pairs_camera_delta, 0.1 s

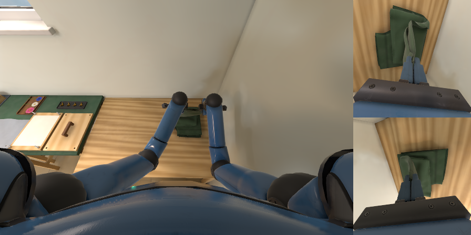R 175 -46 814, -1 14 99, 3 99 -14, 6. L 23 -57 821, 3 14 99, 8 -99 14, 6. Base. Head 0 57. Camera 1755, 0 -54 -84

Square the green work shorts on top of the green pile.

R: position x=+0 y=-12 z=-19 rotation rx=+0.5 ry=+0.0 rz=+0.0 grip=-3 | L: position x=+0 y=-11 z=-19 rotation rx=+0.5 ry=+0.0 rz=+0.0 grip=-3 | base forward=+0 left=+0 turn_left=+0.0
